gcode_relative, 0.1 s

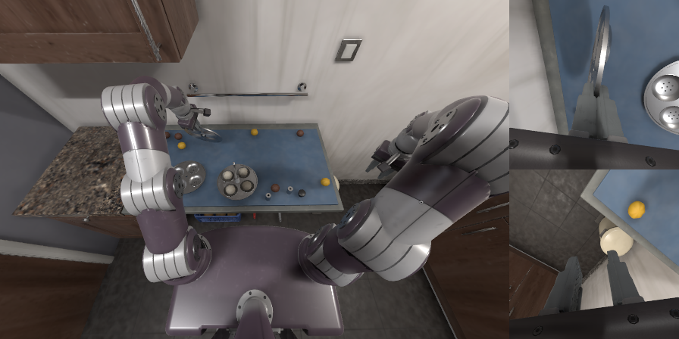R 332 -430 1133, 7 -7 -100, 66 75 0, 33. L 604 268 1083, 35 -4 -94, -91 21 -35, 4. Base. Head 0 57. Camera 13 0 1645, 54 0 -84, 0 -100 0

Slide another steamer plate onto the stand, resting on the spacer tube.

T2 G91 G1 X-3.2 Y-1.4 Z4.8 A2.6 B-4.1 C-0.7 S0.0
